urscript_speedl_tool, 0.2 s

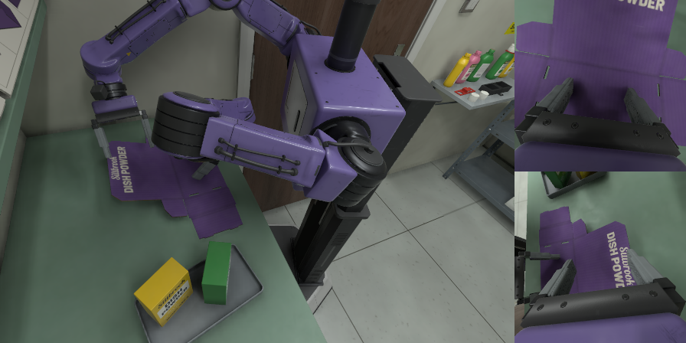R -278 492 503, 28 79 -54, -91 4 -41, 94. L -135 595 562, -62 74 -27, -40 0 92, 94. Base. Camera 616, 7 74 67, 100 -10 0

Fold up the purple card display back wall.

speedl(in_tool([-0.068, 0.136, 0.089, 0.00, 0.00, 0.00]), a=5) # right
rq_move(0) # right
speedl(in_tool([0.000, 0.000, 0.000, 0.00, 0.00, 0.00]), a=5) # left
rq_move(0) # left
set_base([0.000, 0.000, 0.00])
